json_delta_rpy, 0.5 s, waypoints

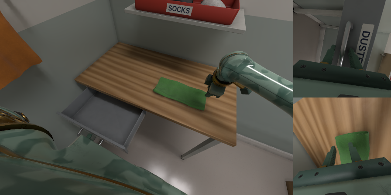R 592 -92 883, 34 0 -94, -94 0 -34, 36. L 174 371 696, 86 38 -34, 37 1 93, 40. Base. Head 26 54. Camera 157 32 1300, 52 25 -81, 44 -90 0

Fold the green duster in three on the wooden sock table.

{"right": {"position": {"x": 0.2, "y": -0.1, "z": 0.2}}, "left": {"position": {"x": -33.9, "y": -12.7, "z": 14.5}}}
